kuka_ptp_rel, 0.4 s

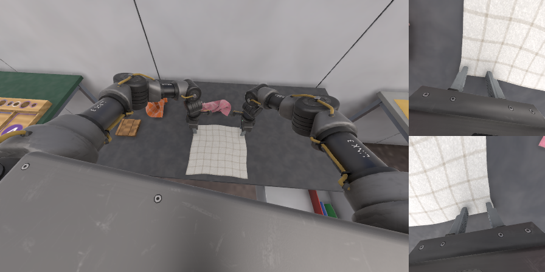R joints 72 2 -109 45 -64 1 38, 597 -119 818, 0 0 -100, 99 14 0, 42. L joints 70 15 -101 66 -67 -11 59, 553 163 819, 0 0 -100, -99 -14 0, 41. Torso joints 844. Base. Head 12 60. Camera 115 14 1523, 49 10 -87, 21 -98 0

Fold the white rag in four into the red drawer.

R: PTP_REL {A1 -0.23, A2 -0.04, A3 -0.07, A4 -0.15, A5 0.19, A6 -0.06, A7 -0.08}
L: PTP_REL {A1 -0.40, A2 -0.16, A3 -0.16, A4 -0.50, A5 0.44, A6 -0.08, A7 -0.33}
L: GRIP(41.9)
